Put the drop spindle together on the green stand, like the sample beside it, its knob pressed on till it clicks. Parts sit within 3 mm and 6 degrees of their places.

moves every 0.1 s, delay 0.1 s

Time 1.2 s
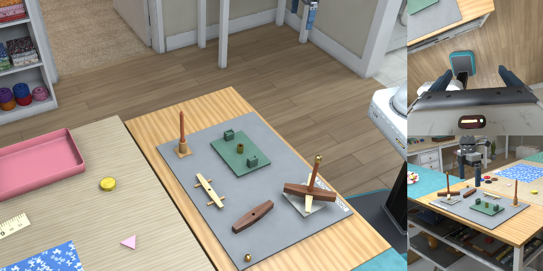C542 R582683593501600500474501597110e666605559

hold
B504500502
B512500506
B523500512
B532501519
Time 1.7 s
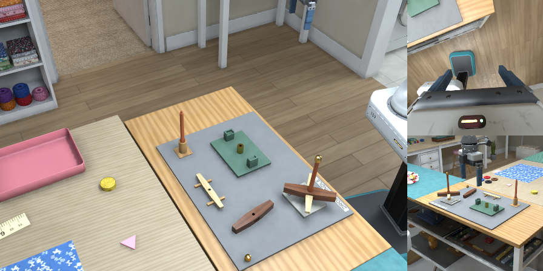C542 R578683592501600500474501596110e663605558

B538501524
B540501526
B537501525
B530501522
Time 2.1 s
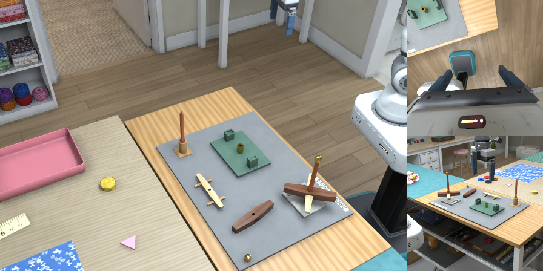C542 R560683582501600500469500595110e648605553

B520502516
hold
hold
hold
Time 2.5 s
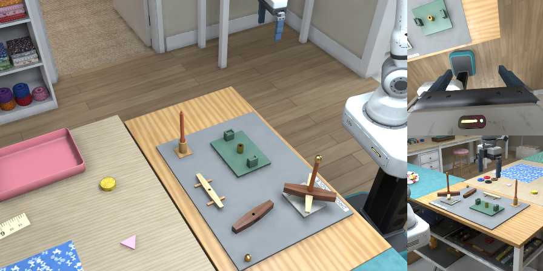C542 R553683576501600500466500594110e640605549

hold
hold
hold
hold
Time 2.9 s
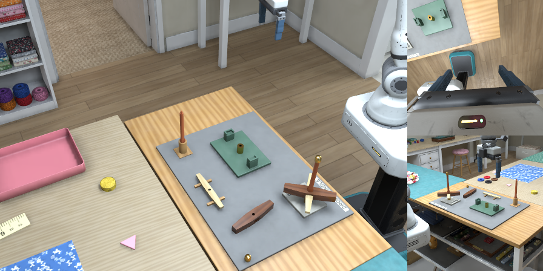C542 R553683576501600500466501594110e640605549

hold
hold
hold
R499504492500499500460 B500500500
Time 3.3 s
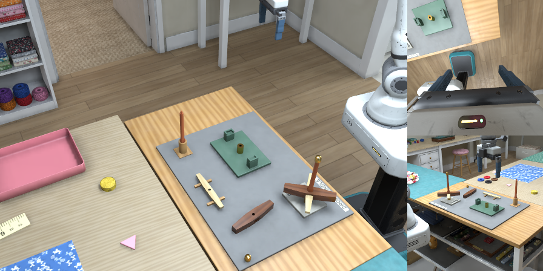C542 R553683576501600500466500594110e640605549

R497509482500499500460
R495516469500498500460
R495521459500497500460
R494523454500497500460
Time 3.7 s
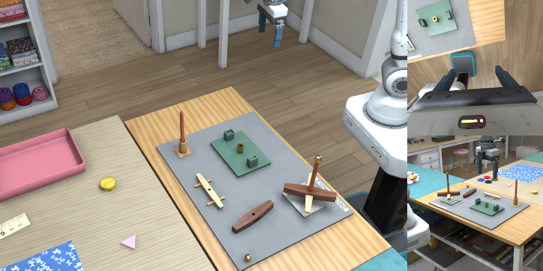C542 R551688566501600500464500593090e639605548

R493524452499497500466
R493525452499496500500
R494525452499496500500
R494524452499497500500
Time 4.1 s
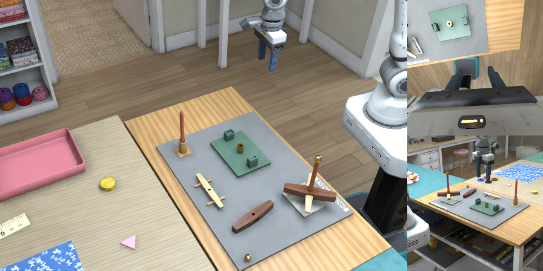C542 R549699546501600500459500591054e636606544

R493524452499497500500
R493525452500496500500
R493525452500496501500
R493524452499497501500
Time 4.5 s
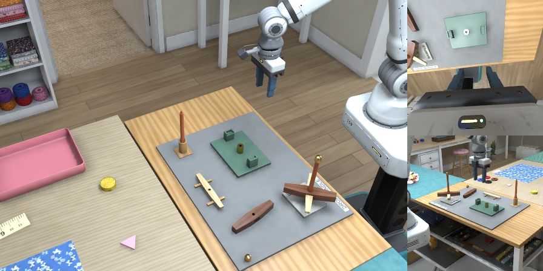C542 R546711522501600501453500588052e626609537

R494524452499497500500
R493525452499496500500
R493525452499496500500
R494524452499497500500
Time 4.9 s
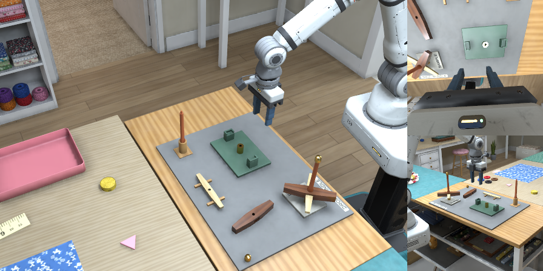C542 R543722501501600500449500586052e616613528

R493524452499497500500
R493525452499497500500
R493525452499497500500
R493525453499496501500
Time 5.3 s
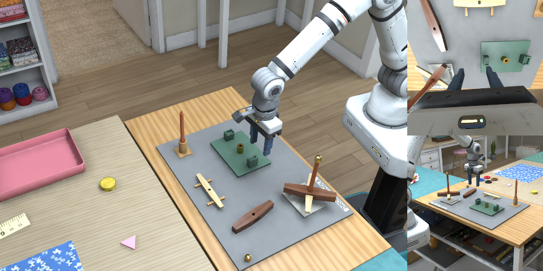C542 R540733480501600500445501583052e607621516

R493525453500496501500
R493525453500496500500
R493525453499497500500
R494526454499497500500
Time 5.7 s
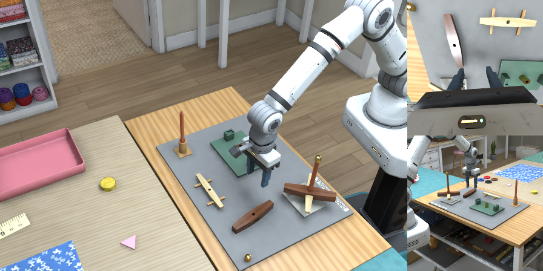C542 R537743462501600500440500580052e601629506

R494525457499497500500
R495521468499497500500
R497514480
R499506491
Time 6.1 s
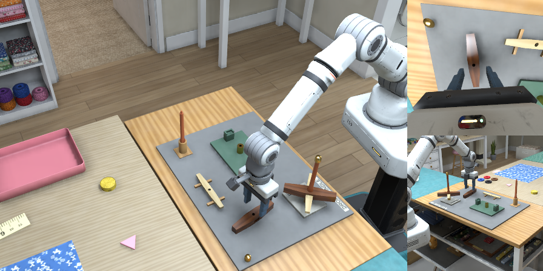C542 R535753445501600500437501578052e595643493

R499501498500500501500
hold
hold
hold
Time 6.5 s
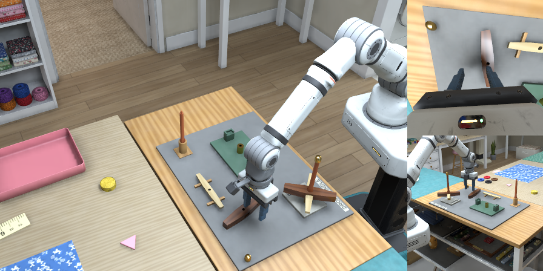C542 R535754444501600500437500578052e595643493

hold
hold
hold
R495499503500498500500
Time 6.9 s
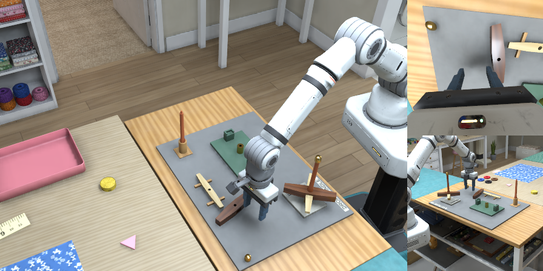C542 R535754444501600500437500578052e595643493

R489498508500496500500
R480496514500494500500
R474496517500493501500
R479500514500494501500
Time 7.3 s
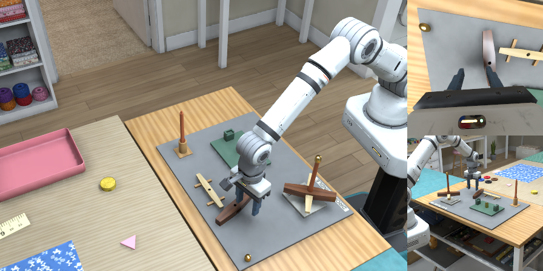C542 R529752448501600500432500573052e593644495

R487504508500496500500
R495504504500498500500
hold
hold
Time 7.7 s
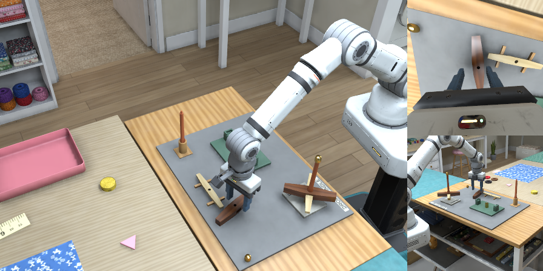C542 R524754452500600500428500569052e590647497

hold
hold
R497508502
R494515504500499500487
R495519503
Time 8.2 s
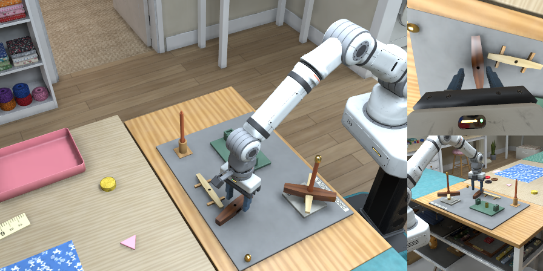C542 R523755452500600500428500570052e589647497

R498517501
R500510500
R500503500
hold
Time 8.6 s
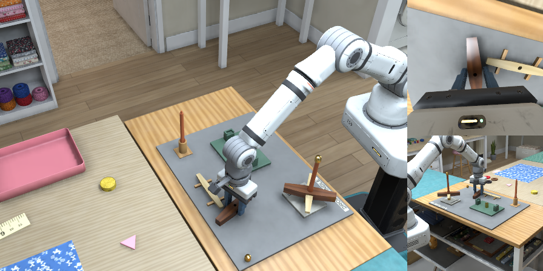C542 R522762453500600500428500569039e587651496

R501500500500500500461
hold
hold
hold
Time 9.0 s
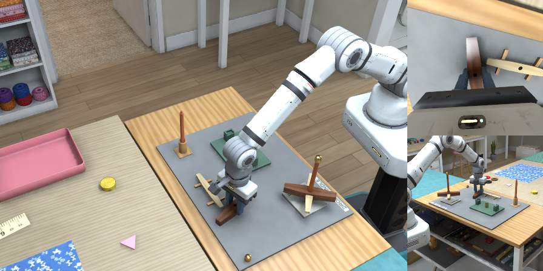C542 R522762453500600500428500569030e587651496

hold
hold
R500492501
R500484503501497501500
R502474512502488501500
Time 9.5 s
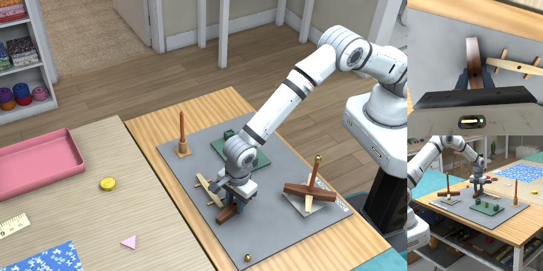C542 R522760453500600500427500568029e587651496

R503469523503479502500
R504473536503474502500
R506480544503472502500
R506487547503472503500
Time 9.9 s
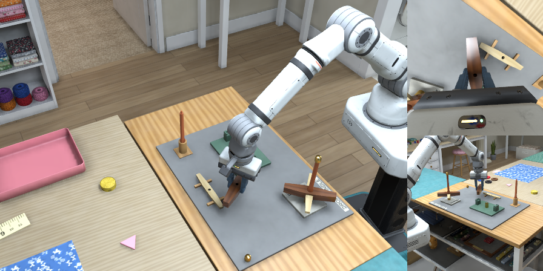C542 R523749465497600503409496541029e592640502

R506490548503472504500
R506492549503472504500
R505494549503472504500
R505496548502472504500
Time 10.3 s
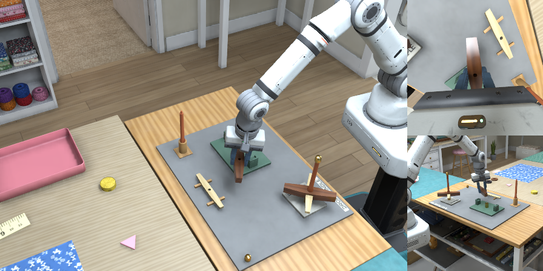C542 R526744486490599503401490500029e597629514

R506497547502472504500
R506499544501474504500
R505500539501477504500
R503503525501485502500
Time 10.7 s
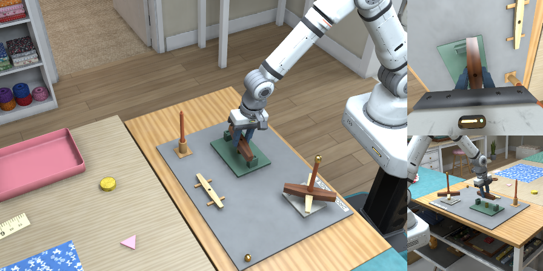C542 R528744508482598498411483457029e603621527

R502506512500492501500
R500505503
hold
hold
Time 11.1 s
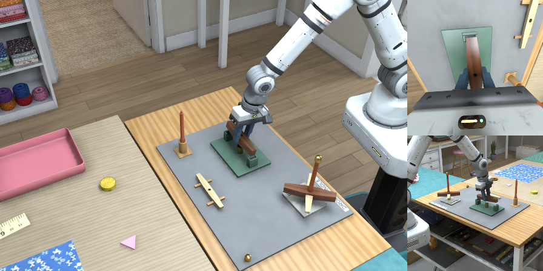C542 R529746511482598497415482450029e603621529

hold
hold
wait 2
R501505500501500499500
R502510500500500498500
